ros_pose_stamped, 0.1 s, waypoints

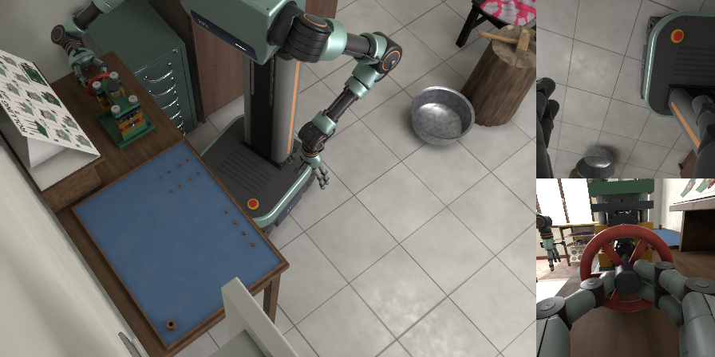R 330 -385 863, 28 96 3, 96 -28 0, 15, tips 0 -16 144, 12 16 146, -12 16 146. L 92 310 675, 0 0 -100, 0 -100 0, 126, tips 0 75 145, 12 -74 147, -12 -74 147. Base. Camera 946 748 2446, -38 -26 -89, -61 79 2
right_pose: {position: {x: 0.3305, y: -0.3851, z: 0.8625}, orientation: {x: -0.559, y: -0.418, z: -0.573, w: 0.431}}
right_gripper: {position: 0.0152}
right_thumb: {thumb_x: 0.0000, thumb_y: -0.0164, thumb_z: 0.1444}
right_index: {index_x: 0.0115, index_y: 0.0156, index_z: 0.1461}
right_middle: {middle_x: -0.0115, middle_y: 0.0160, middle_z: 0.1456}
left_pose: {position: {x: 0.0917, y: 0.3099, z: 0.6749}, orientation: {x: -1.000, y: 0.000, z: 0.001, w: 0.000}}
left_gripper: {position: 0.1261}
left_thumb: {thumb_x: 0.0000, thumb_y: 0.0751, thumb_z: 0.1454}
left_index: {index_x: 0.0115, index_y: -0.0741, index_z: 0.1465}
left_middle: {middle_x: -0.0115, middle_y: -0.0741, middle_z: 0.1465}
base: {forward: 0.0000, left: 0.0000, turn_left: 0.000}

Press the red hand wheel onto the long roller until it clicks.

right_pose: {position: {x: 0.3322, y: -0.3788, z: 0.8626}, orientation: {x: -0.558, y: -0.419, z: -0.572, w: 0.430}}
right_gripper: {position: 0.0011}
right_thumb: {thumb_x: 0.0000, thumb_y: 0.0042, thumb_z: 0.1347}
right_index: {index_x: 0.0115, index_y: -0.0021, index_z: 0.1390}
right_middle: {middle_x: -0.0115, middle_y: -0.0007, middle_z: 0.1387}
left_pose: {position: {x: 0.0920, y: 0.3101, z: 0.6747}, orientation: {x: -1.000, y: 0.000, z: 0.001, w: 0.000}}
base: {forward: 0.0002, left: -0.0001, turn_left: 0.000}
